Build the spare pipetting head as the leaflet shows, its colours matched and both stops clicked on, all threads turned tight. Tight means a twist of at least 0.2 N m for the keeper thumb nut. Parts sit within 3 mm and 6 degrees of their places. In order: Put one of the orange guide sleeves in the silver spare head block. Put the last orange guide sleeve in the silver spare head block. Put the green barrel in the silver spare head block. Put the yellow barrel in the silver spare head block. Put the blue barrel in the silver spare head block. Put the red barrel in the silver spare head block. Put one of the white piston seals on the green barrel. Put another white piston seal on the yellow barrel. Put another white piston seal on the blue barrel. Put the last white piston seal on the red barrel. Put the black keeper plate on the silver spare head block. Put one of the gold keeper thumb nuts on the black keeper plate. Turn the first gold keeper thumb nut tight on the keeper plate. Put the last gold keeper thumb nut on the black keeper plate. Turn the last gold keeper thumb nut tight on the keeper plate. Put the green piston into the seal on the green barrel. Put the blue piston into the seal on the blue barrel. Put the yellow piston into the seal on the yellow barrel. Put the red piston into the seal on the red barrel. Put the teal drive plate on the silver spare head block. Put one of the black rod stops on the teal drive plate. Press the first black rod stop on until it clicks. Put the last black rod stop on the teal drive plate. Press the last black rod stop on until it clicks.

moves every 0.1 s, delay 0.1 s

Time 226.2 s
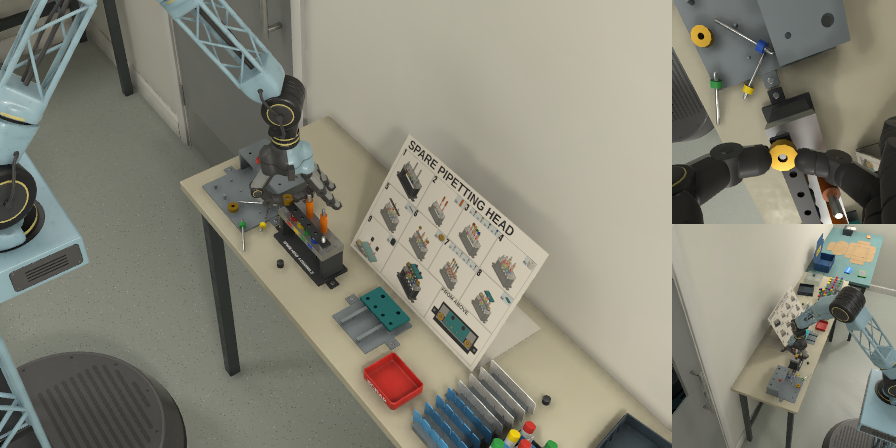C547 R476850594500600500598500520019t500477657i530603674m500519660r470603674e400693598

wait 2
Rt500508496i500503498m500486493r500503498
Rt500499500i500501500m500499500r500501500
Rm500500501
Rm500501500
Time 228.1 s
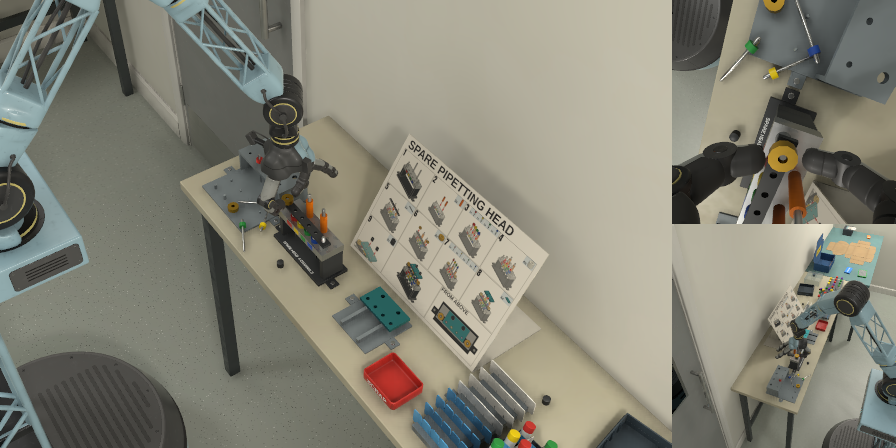C547 R476850594500600500554501584032t500472658i530624658m500526660r470623658e403691589

R500499501500479500500
hold
hold
hold
Rt500501500m500498500
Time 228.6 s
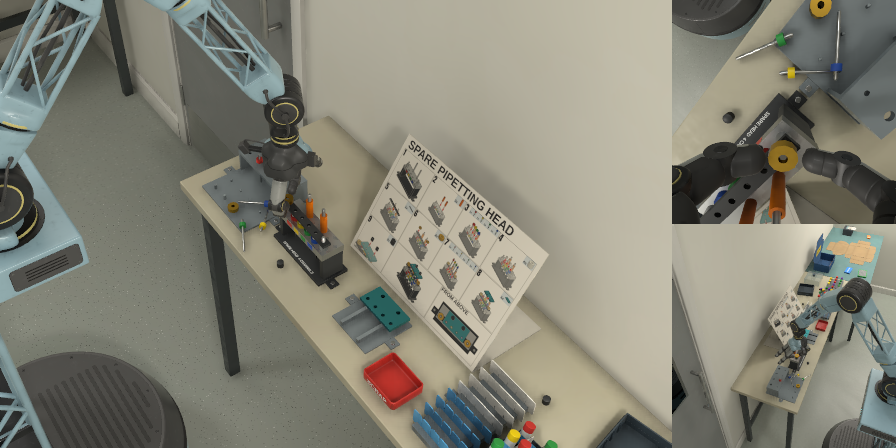C547 R476850594500600499529501596031t500472658i530624658m500526660r470625657e405690584

Rt500505500m500495500
Rm500495500
Rm500495500
Rt500503500m500495500
Rt500498500m500498500
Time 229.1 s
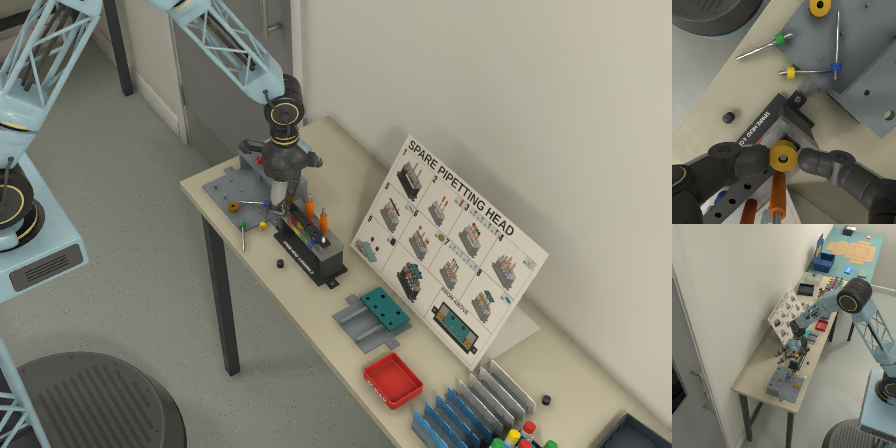C547 R476850594500600499529501596023t500475658i530624658m500521660r470625657e405690584

Rt500504497i500499501m500490495r500498502
Rt500511494i500496504m500481489r500495505
R500500499500502500500t500516491i500492507m500474484r500492506
R500500499500515500500i500491507m500476485r500492507e497501508
R500500499501529500500t500516492i500492506m500474485r500492506
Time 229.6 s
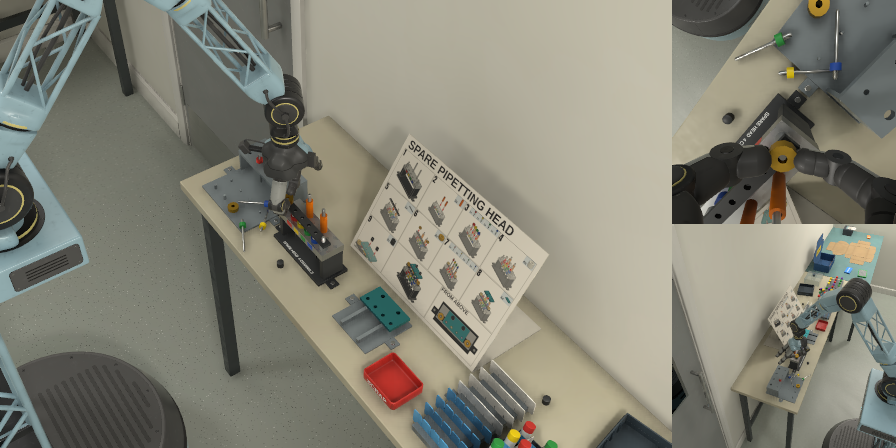C547 R476850594500600499532501595018t500477657i530619662m500519659r470618662e405690584

R500499500500538500500i500492506r500492506
R500499499500540500500i500492505r500492505
R499500500500540500500i500492505m500473484r500492505e492505520
R498500502500537499500i500495503r500492505
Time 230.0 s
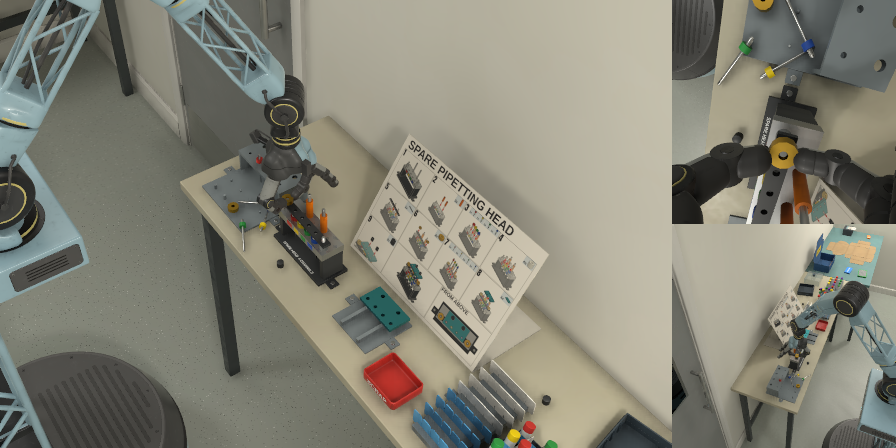C547 R476850593499600500574501568018t500477657i530609670m500518660r470609669e403691590

R498500503500525499500i500494503r500492505
R498500503
hold
Ri500495502r500498501
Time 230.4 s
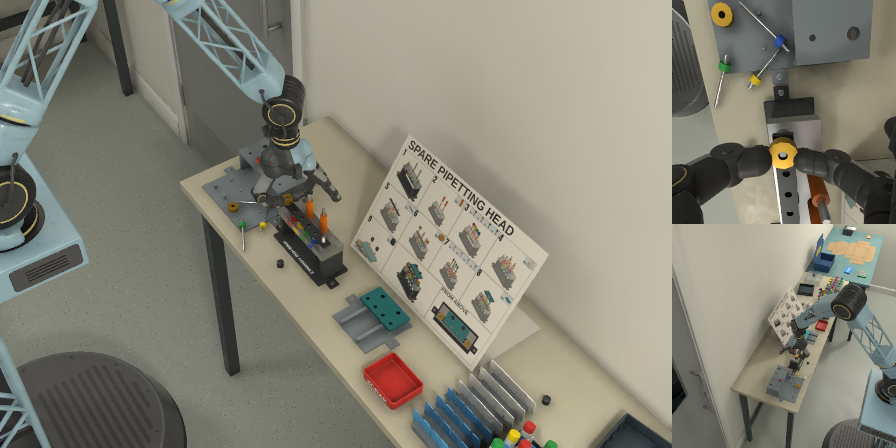C547 R476850593500600500590500544018t500477657i530602673m500519660r470601674e401693595

Ri500495502
R499500502500508500500i500495502
R499500502501522500500
R499501502501526500500
R499501503500517499500
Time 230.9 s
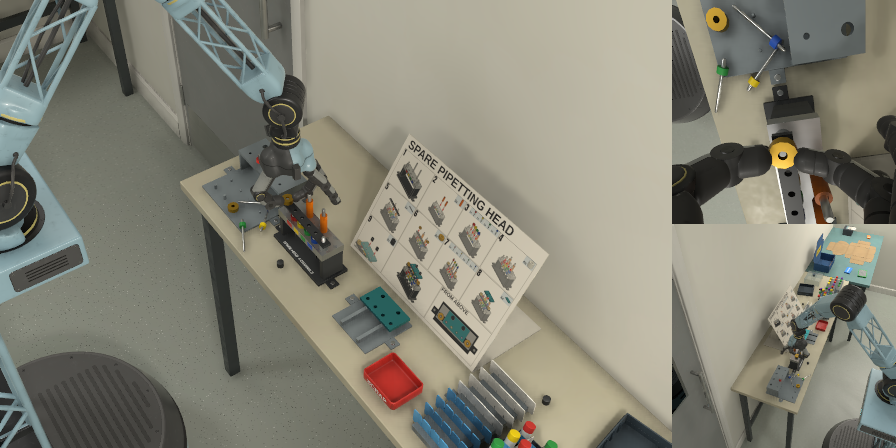C547 R476850593499600500594501533018t500477657i530596675m500519660r470599675e401693596

hold
R499501505500501499500
hold
hold
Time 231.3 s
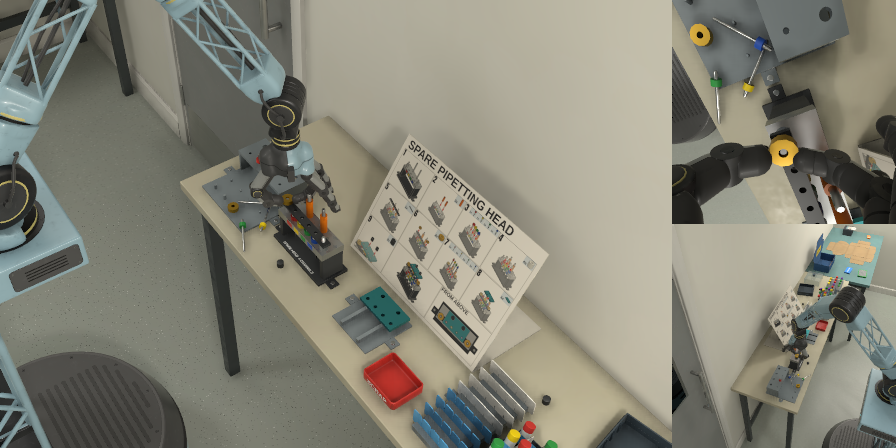C547 R476850593499600500598501519018t500477657i530596676m500518660r470599675e400694598

Rt500512494i500499501m500480488r500499500
Rt500504498i500499500m500492496
Rt500499500i500501500m500499500r500501500
Ri500501500m500501500r500501500
R499501504t500499500
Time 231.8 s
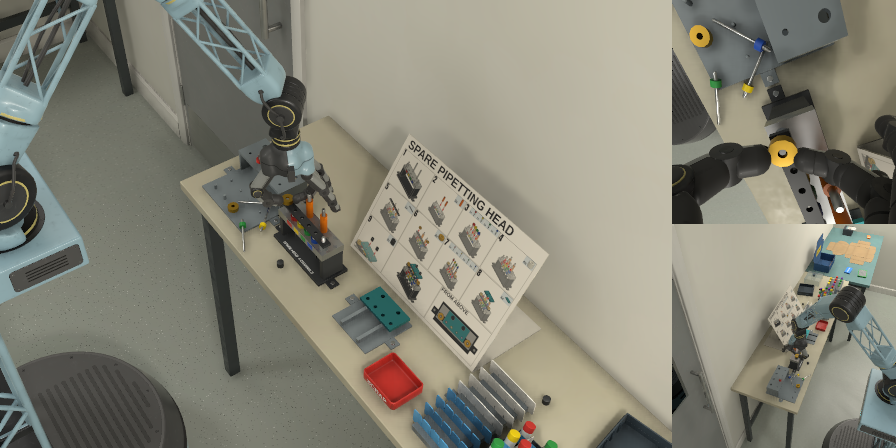C547 R476850593499600500598501519020t500476657i530596676m500519661r470600675e400693598

Rt500499500m500500499
Rt500497500i500499500m500501499
Rt500494500i500509495m500506499r500508495
Rt500494501i500516491m500507499r500513492
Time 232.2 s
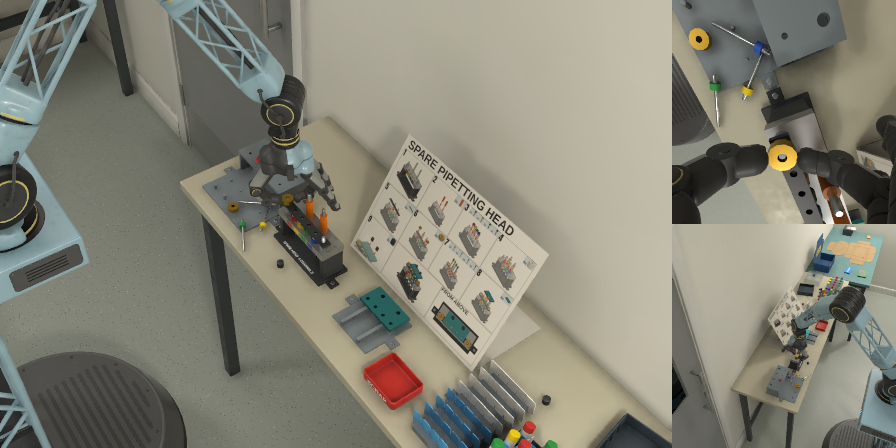C547 R476850594500600500598500519025t500474657i530596676m500522661r470600675e400693598

Rt500496500i500519489m500505499r500514491
Rt500500501i500516489m500501500r500514490
Rt500502500i500513490r500512491
R500498500i500509492r500510492
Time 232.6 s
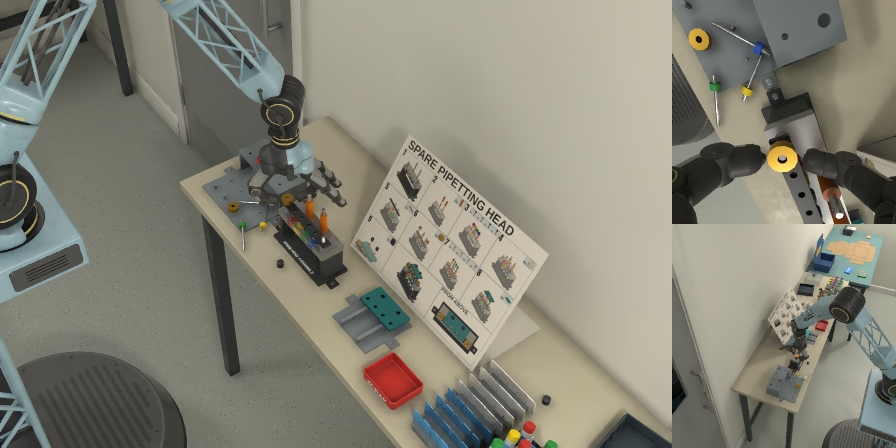C547 R476850594500600500598500519034t500470658i530616664m500527660r470616664e400693598

R498491500i500506495r500507494
R496483500500498501500i500503497
R492482501500489501500
R490486504500479500500i500501499
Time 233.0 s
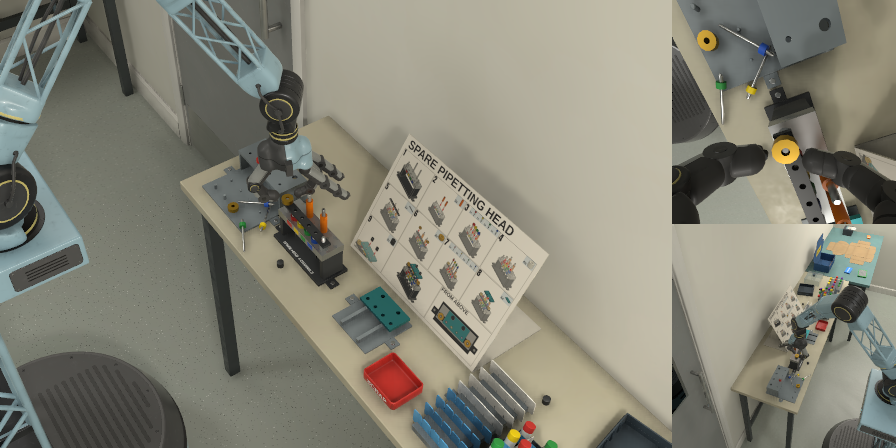C547 R475846594499600500598501521032t500471658i530624658m500526660r470623658e398692597

R488492506500471500500r500502498e491489488
R488494506500467500500e494490488
R487497507501465500500e496491487
R486498508501465500500
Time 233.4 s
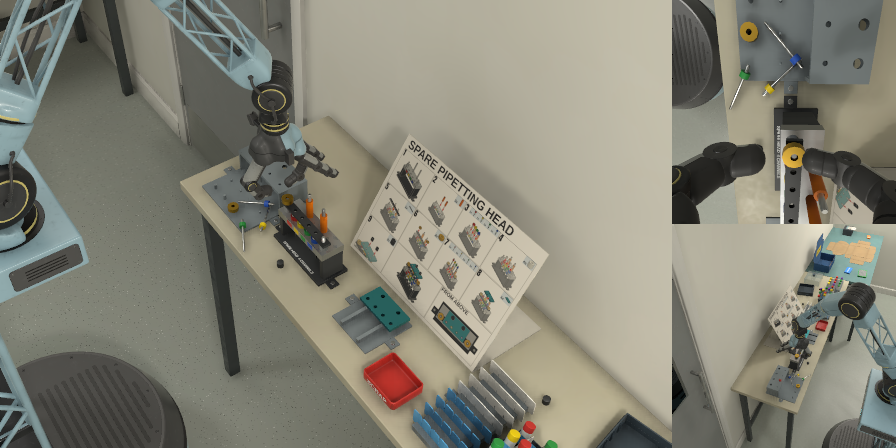C547 R470842596500600500581500558032t500471658i530625657m500526660r470623659e394687592

R484500508500465500500
R484500510500465500500
R485500509500465500500
R484500509501465500500
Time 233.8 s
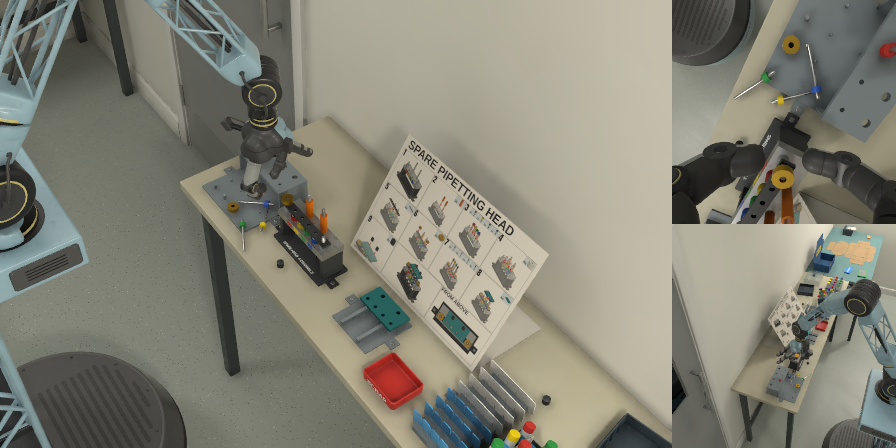C547 R464842600500600500544500590032t500471658i530625657m500526660r470623659e392684587

R484500509501465500500
R484500509501465500500
R485500509500465500500
R485500509501466500500
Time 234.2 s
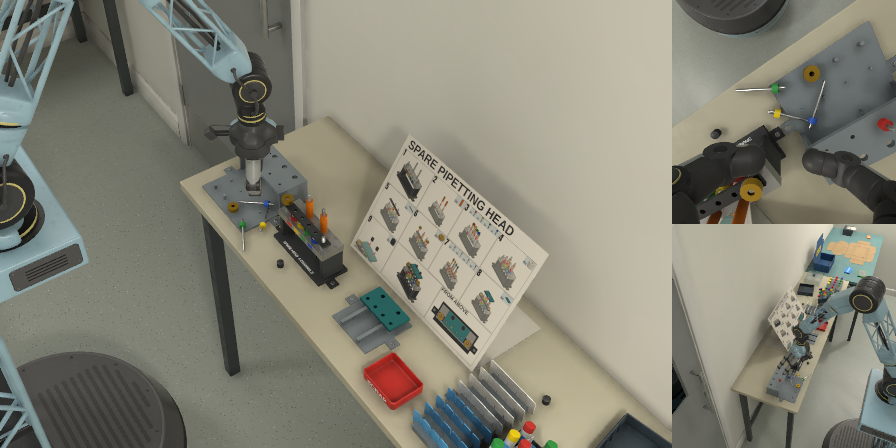C547 R458843604500600501495499600032t500471658i530625657m500526660r470623659e391682582

R485501509501466501500
R486503508501465501500e501499494
R488505508500465501500
R488505507500465500500
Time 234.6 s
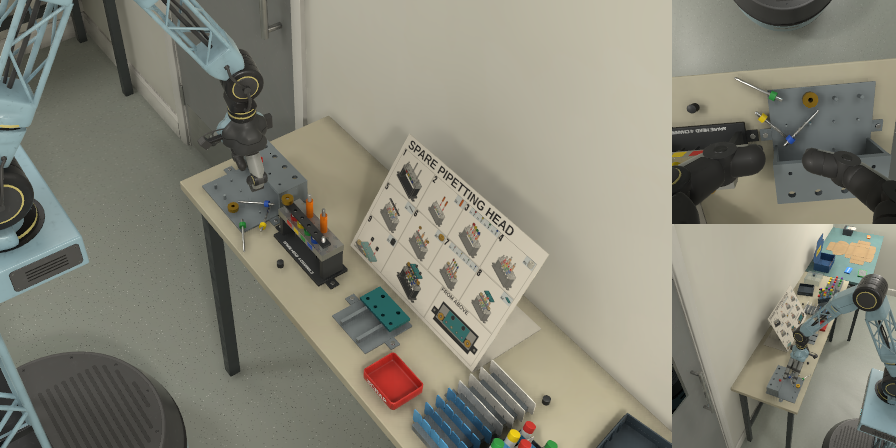C547 R452843607498600502449498586032t500471658i530625657m500526660r470623659e391680578

R489506506501465500500
R489507506501465501500
R490508506501466501500
R490512506501467501500
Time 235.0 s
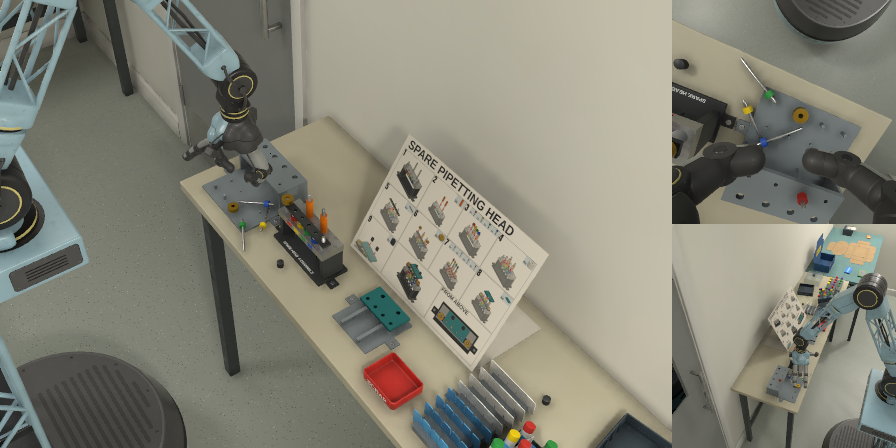C547 R448846610497600501414497552032t500471658i530625657m500526660r470623659e394681576

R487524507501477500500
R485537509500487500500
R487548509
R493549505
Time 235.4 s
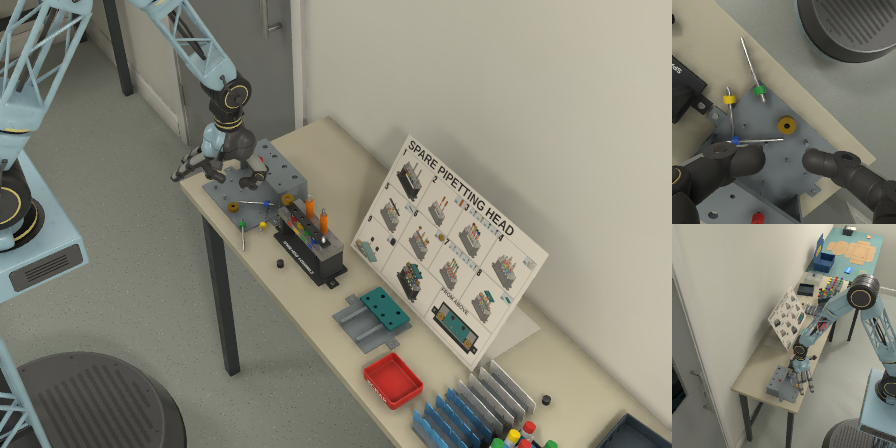C547 R443857613496600500403496525032t500471658i530625657m500526660r470623659e400685578

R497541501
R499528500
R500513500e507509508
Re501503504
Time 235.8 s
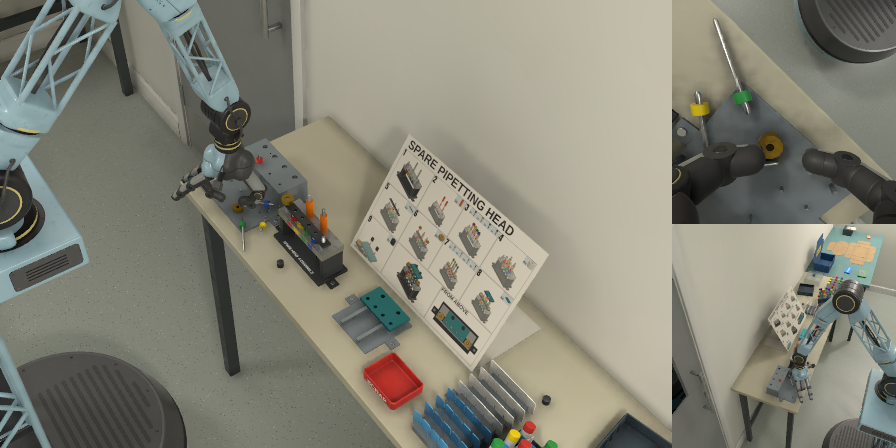C547 R441872614496600500403496525032t500471658i530625657m500526660r470623659e411695586

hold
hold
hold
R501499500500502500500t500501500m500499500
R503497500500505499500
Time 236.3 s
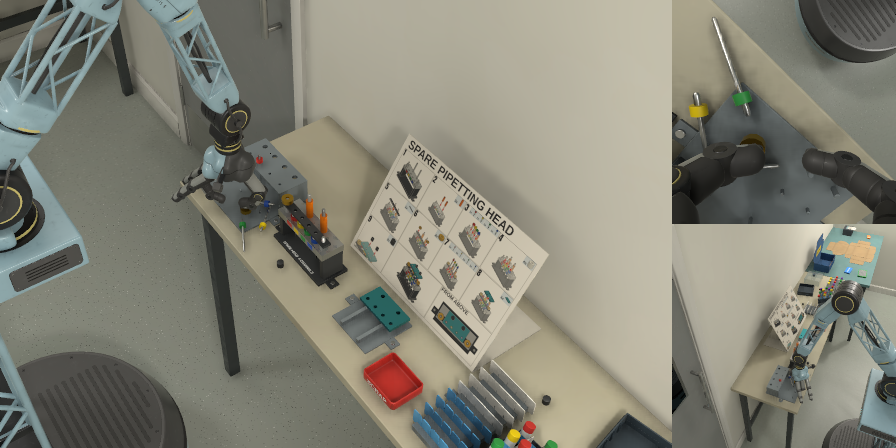C547 R441872614496600501403496525032t500471658i530625657m500526660r470623659e411695587

R505495499500510499500
R506494499500513499500
R508495499500515499500
R509497499499517498500
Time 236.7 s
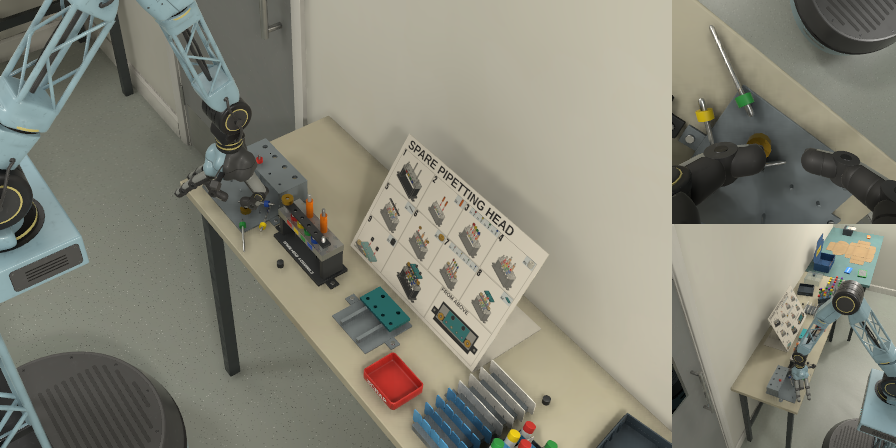C547 R443870614498600501407497536030t500472658i530625657m500525660r470623659e409694587

R509500500499517498500
R508502500499517498500
R508504499499516499500
R507505498499514499500
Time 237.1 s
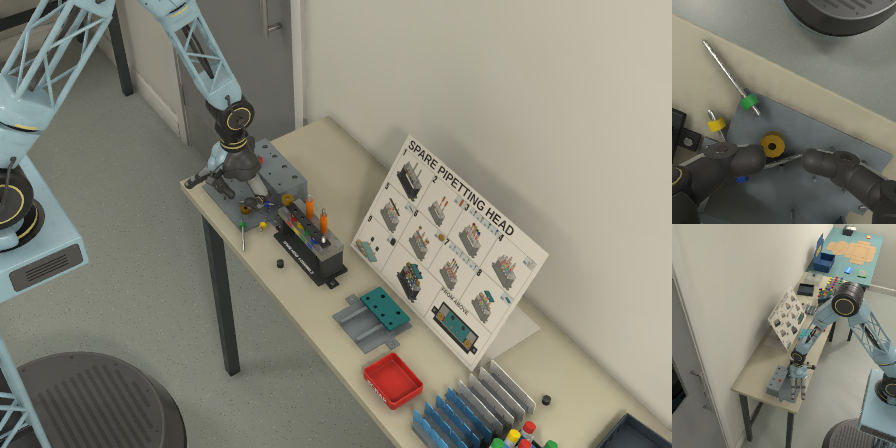C547 R447870614500600500418500557030t500472658i530625657m500525660r470623659e407694590

R506505499499511499500
R504504499500507499500
R502502500
R501501500500501500500
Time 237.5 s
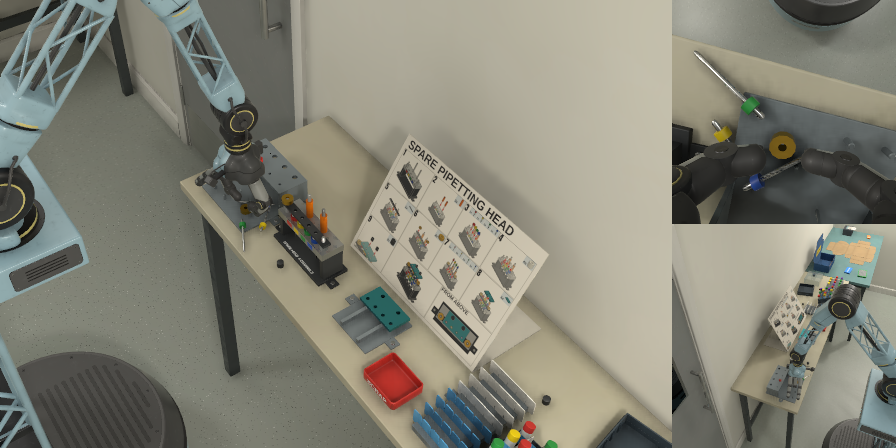C547 R449872613501600499428502570030t500472658i530625657m500525660r470623659e408696594

R500500500
hold
hold
R500504500
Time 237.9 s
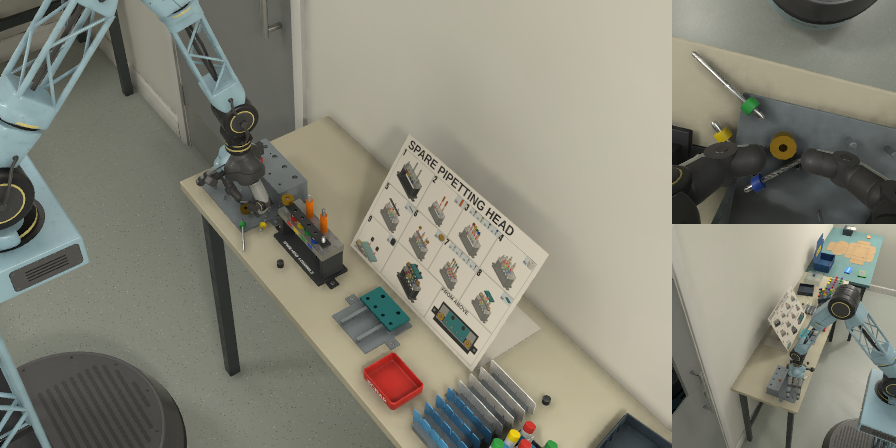C547 R449872613501600499429502570030t500472658i530625657m500525660r470623659e408696594

R500509499
R500512499
R500510500
R500505500
